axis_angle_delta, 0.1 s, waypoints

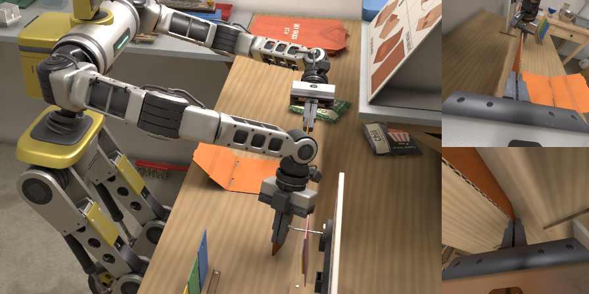R 546 -312 41, -11 -28 -95, 93 -36 -1, 2. L 573 24 130, 0 -91 -42, -100 -1 2, 2. Base. Camera 631 -1392 950, -16 83 -53, 98 20 1

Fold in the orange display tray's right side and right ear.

right position: -4.5 1.9 0.0; rotation: -0.01 0.01 -1.00 37.0; gripper: 0.0
left position: 0.0 -0.1 -0.1; rotation: 0.08 0.99 -0.09 0.4; gripper: 0.0
base: 0.0 0.0 0.0
